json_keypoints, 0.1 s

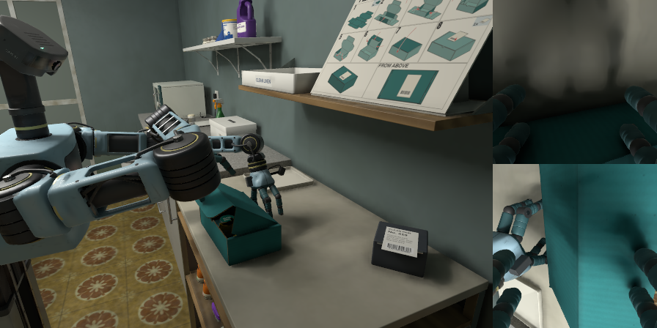R 454 -10 1074, 54 2 -84, -84 -3 -54, 96, tips 19 -56 131, 19 56 131, -19 56 131, -19 -56 131. L 625 -5 939, 7 -34 -94, 1 -94 35, 80, tips 18 48 131, 19 -48 131, -19 -48 131, -19 48 131. Base. Camera 243 -801 1403, 35 88 -33, 93 -38 -4
{"right": {"points": [389.1, -12.7, 1175.0, 502.6, -8.3, 1105.4, 405.3, -12.0, 1042.7], "thumb": [18.7, -56.0, 130.9], "index": [18.6, 56.1, 131.3], "middle": [-18.6, 56.3, 131.0], "ring": [-18.6, -56.3, 131.1]}, "left": {"points": [616.4, 36.8, 1051.2, 625.7, -51.3, 956.1, 624.6, 42.2, 921.6], "thumb": [18.2, 48.1, 130.9], "index": [18.6, -47.8, 130.9], "middle": [-18.6, -47.8, 131.3], "ring": [-18.6, 48.3, 131.0]}, "base": [0.0, 0.0, 0.000]}

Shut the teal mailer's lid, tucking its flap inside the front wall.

{"right": {"points": [396.5, -12.4, 1161.1, 511.7, -8.0, 1094.3, 416.1, -11.7, 1029.4], "thumb": [18.7, -56.2, 131.3], "index": [18.6, 56.1, 130.5], "middle": [-18.6, 55.4, 131.2], "ring": [-18.6, -55.9, 131.2]}, "left": {"points": [616.2, 36.7, 1051.3, 625.7, -51.6, 956.3, 624.5, 42.2, 921.6], "thumb": [18.2, 48.3, 130.8], "index": [18.6, -48.2, 130.9], "middle": [-18.6, -47.9, 130.3], "ring": [-18.6, 48.1, 130.8]}, "base": [0.0, 0.1, 0.000]}
